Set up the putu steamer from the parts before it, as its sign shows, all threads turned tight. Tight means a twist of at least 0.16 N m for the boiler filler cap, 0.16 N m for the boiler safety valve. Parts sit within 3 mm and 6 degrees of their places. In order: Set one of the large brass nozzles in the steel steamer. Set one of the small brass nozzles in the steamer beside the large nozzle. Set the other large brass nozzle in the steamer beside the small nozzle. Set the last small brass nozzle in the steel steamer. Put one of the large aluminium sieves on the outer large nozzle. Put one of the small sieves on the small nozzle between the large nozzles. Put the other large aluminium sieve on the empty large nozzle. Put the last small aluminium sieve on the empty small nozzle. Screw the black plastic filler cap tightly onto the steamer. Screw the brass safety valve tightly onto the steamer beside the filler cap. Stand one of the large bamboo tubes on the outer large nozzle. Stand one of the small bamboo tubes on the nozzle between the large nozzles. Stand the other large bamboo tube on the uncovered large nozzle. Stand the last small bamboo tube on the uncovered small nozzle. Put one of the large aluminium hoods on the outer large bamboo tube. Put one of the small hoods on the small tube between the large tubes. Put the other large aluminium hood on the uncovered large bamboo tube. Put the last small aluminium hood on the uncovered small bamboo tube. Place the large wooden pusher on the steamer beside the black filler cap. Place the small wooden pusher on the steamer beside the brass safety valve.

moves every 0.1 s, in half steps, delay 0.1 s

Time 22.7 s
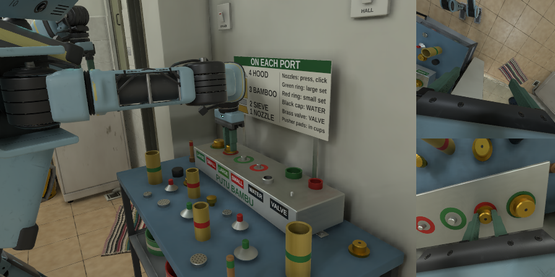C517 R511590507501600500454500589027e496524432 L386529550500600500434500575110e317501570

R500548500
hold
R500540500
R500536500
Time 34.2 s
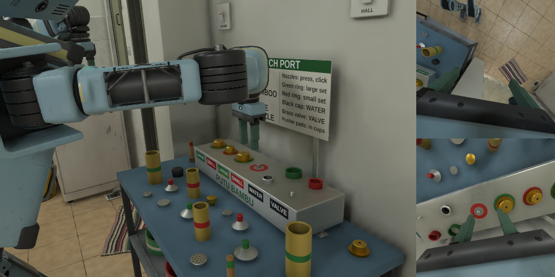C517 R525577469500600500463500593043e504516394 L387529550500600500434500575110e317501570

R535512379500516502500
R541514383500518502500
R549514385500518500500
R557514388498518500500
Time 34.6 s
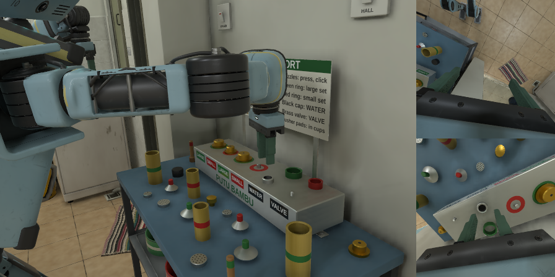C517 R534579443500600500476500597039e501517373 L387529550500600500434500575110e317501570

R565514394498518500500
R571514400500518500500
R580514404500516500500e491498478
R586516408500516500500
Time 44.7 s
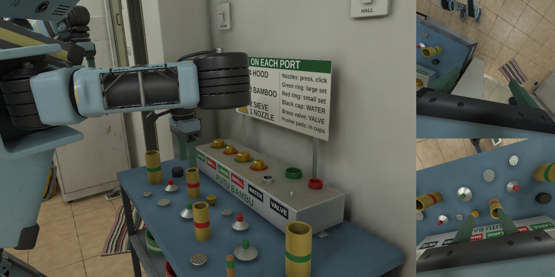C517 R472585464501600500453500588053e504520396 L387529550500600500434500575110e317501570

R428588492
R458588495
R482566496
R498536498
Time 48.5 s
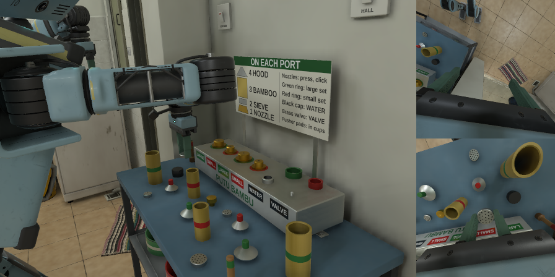C517 R478586499500600499453500588035e499520425 L387529550500600500434500575110e317501570

R582462592
R580468586
R574476576
R564486566
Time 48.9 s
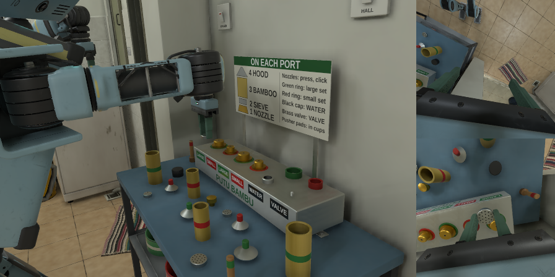C517 R493579516499600500453500588035e494518437 L387529550500600500434500575110e317501570

R545502547
R525520525
R510526508
hold
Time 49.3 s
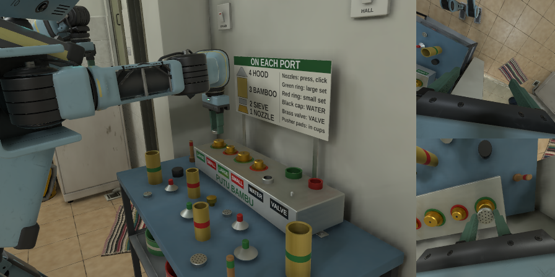C517 R501581525500600500453500588035e486520449 L387529550500600500434500575110e317501570

hold
R502500500
hold
hold
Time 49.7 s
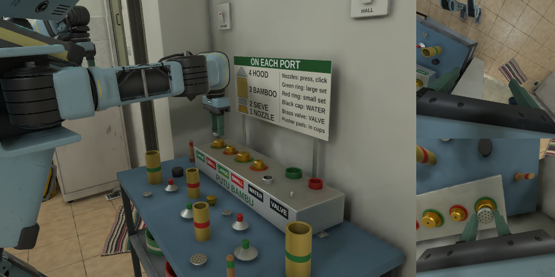C517 R501581525500600500453500588035e486521449 L387529550500600500434500575110e317501570

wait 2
R500510500
R502522500
R502524500
R500518500
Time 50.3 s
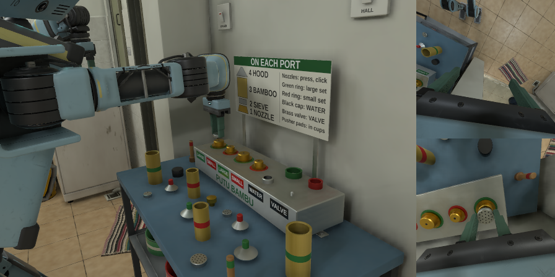C517 R502584525500600500453500588035e485522449 L387529550500600500434500575110e317501570

R498512500
R500508500
R500504500
hold
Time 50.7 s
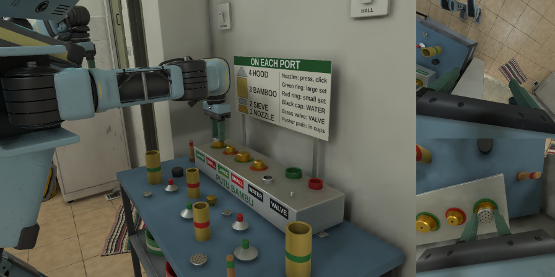C517 R502587525500600500453500588035e485523449 L387529550500600500434500575110e317501570

hold
R500502500500500502516
hold
hold
hold
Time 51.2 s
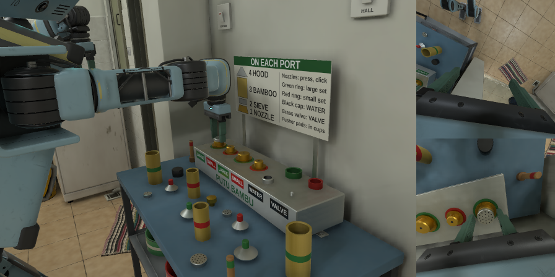C517 R502587525499600500453500588051e485524449 L387529550500600500434500575110e317501570

R498490500
R496474498
R484464486
R459464465
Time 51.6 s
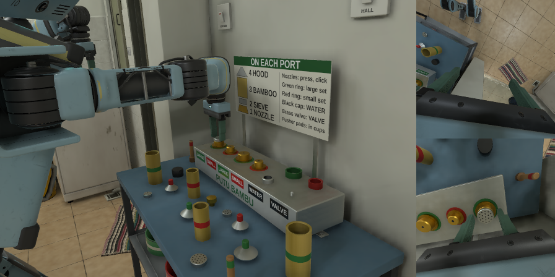C517 R501583524500600500453500588051e487521447 L387529550500600500434500575110e317501570

R439474448500500500492
R422490438
R412506430
R404516424e527494447
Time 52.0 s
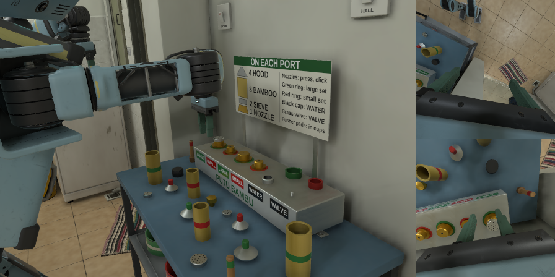C517 R489579514500600500453500588043e494518437 L387529550500600500434500575110e317501570

R398522421
R396524417
R396528417
R398536419
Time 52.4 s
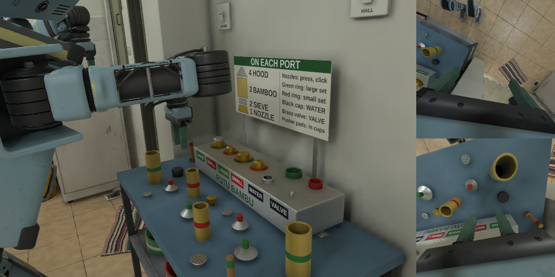C517 R465584495500600500453500588043e499519425 L387529550500600500434500575110e317501570

R402546422
R418566436500500500500e498534504
R439582452
R467574473
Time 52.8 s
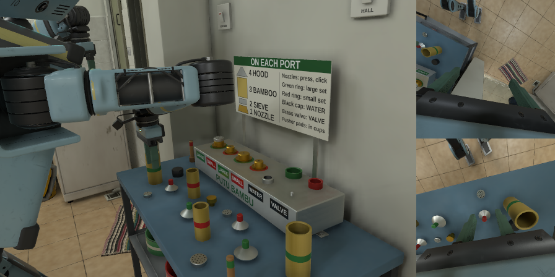C517 R446595480500600500453500588043e499526425 L387529550500600500434500575110e317501570

R488552490
R498528498
hold
hold
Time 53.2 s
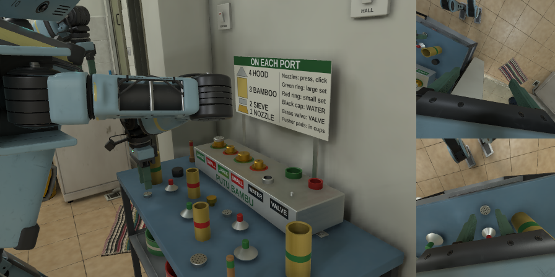C517 R443605478500600500453500588043e498531426 L387529550500600500434500575110e317501570

hold
hold
R502516498
R502532498
R500536498
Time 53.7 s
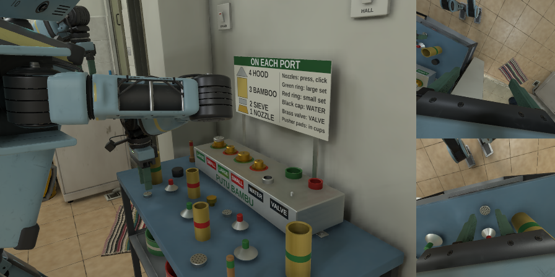C517 R444607477500600500453500588043e498533425 L387529550500600500434500575110e317501570

R500528500
R500520500
R500514500
hold
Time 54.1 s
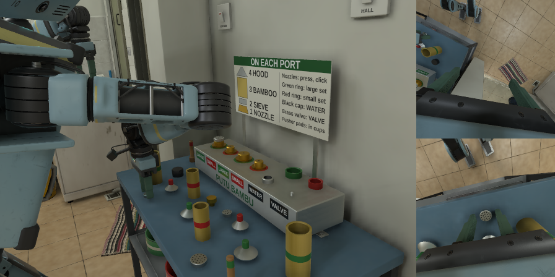C517 R444613477500600500453500588043e497536426 L387529550500600500434500575110e317501570

hold
R500500500500502500460
R500500500498502500460
R500500500498500500463
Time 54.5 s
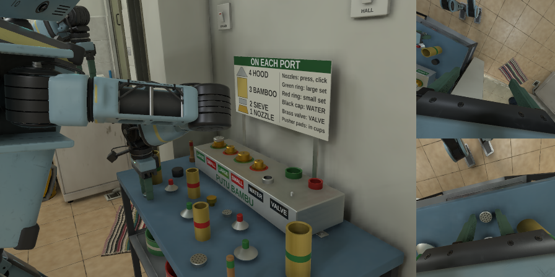C517 R444613477500600500454500589030e497536426 L387529550500600500434500575110e317501570

hold
hold
hold
R502482500
R508462504
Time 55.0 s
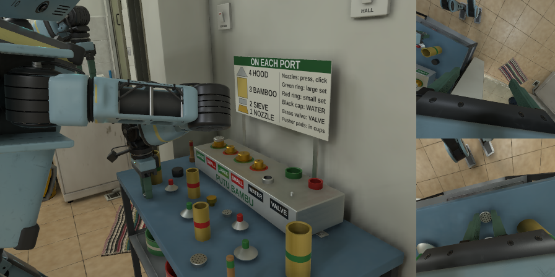C517 R444613477500600499454500589025e497535426 L387529550500600500434500575110e317501570

R534440515
R565426528e515442478
R591428538e513444474
R605440545e509456478
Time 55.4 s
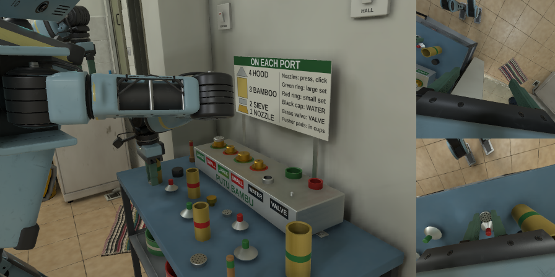C517 R453599482500600500454500589025e500525421 L387529550500600500434500575110e317501570

R611450549
R615452549
R615452549
R615454549
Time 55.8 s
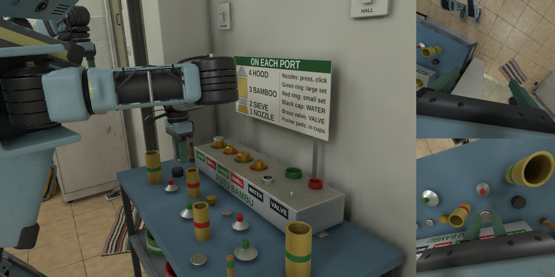C517 R478589492500600499454500589025e501519420 L387529550500600500434500575110e317501570

R615454551
R613458549
R599468543
R581486534
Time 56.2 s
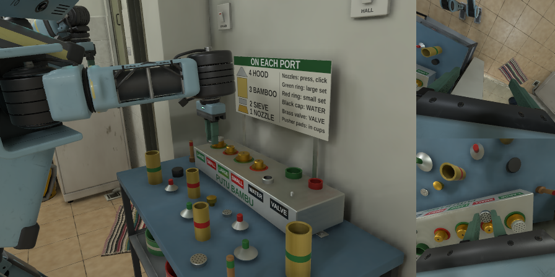C517 R499580502499600499454500589025e499517425 L387529550500600500434500575110e317501570

R547510521
R518526510
R504522502
hold
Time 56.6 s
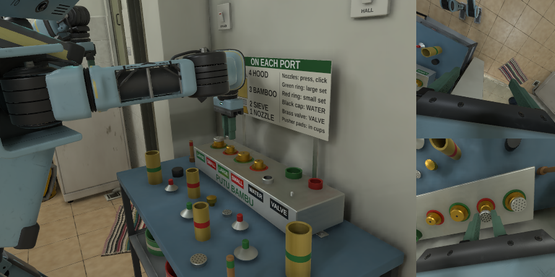C517 R511581507500600500454500589025e497519431 L387529550500600500434500575110e317501570

hold
hold
hold
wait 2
R500512500
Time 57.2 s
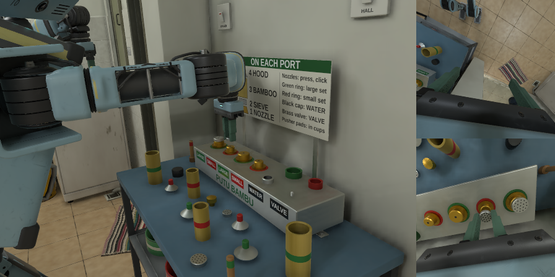C517 R511582507500600500454500589025e497519431 L387529550500600500434500575110e317501570

R500522500
R500522500
R500516500
R500512500
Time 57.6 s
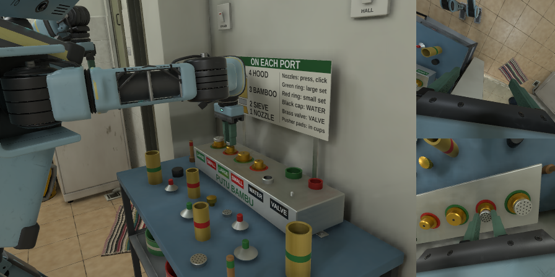C517 R511586507500600500454500589025e497521431 L387529550500600500434500575110e317501570

R500508500
R500504500
hold
hold
R500500500500500502516
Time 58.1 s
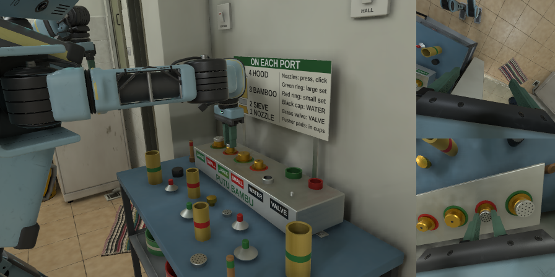C517 R511587507500600500454500589025e496522431 L387529550500600500434500575110e317501570

hold
hold
hold
R500498500
R500484498
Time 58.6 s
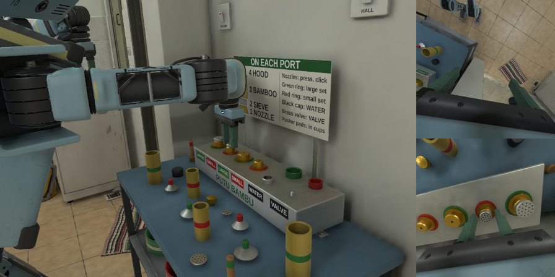C517 R511587507499600500454500589041e496522431 L387529550500600500434500575110e317501570

R498468490
R491458460e519466452
R482458424
R477472395
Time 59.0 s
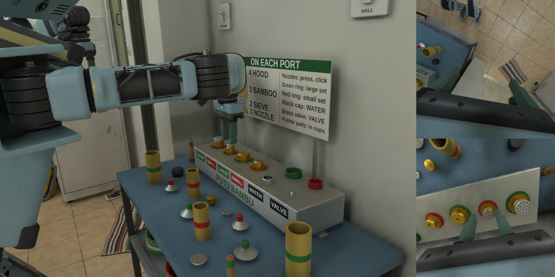C517 R509580501500600500454500589041e500516422 L387530550500600500434500575110e317501570

R473490377500500500512
R471502371
R469508371
R469510371
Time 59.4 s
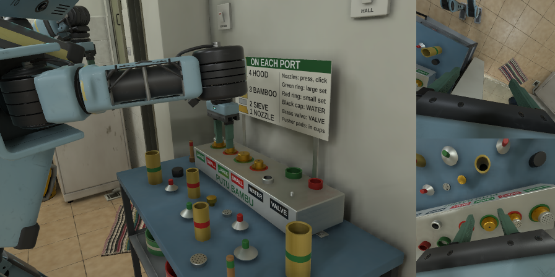C517 R504578479500600501454500589053e504515401 L387529550500600500434500575110e317501570

R469510371
R471512369
R471512369e463504375
R469512371
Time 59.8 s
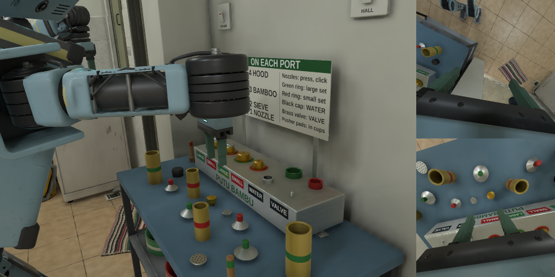C517 R497580448500600501454500589053e499517367 L387529550500600500434500575110e317501570

R469510371
R471512371
R471518373
R471534379
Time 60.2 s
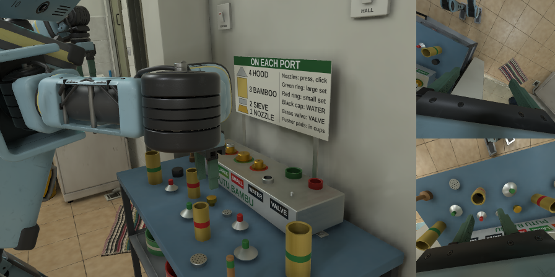C517 R491583420500600501454499589053e482521340 L387529550500600500434500575110e317501570

R473554389
R480578416
R487590446
R495576474498500500500
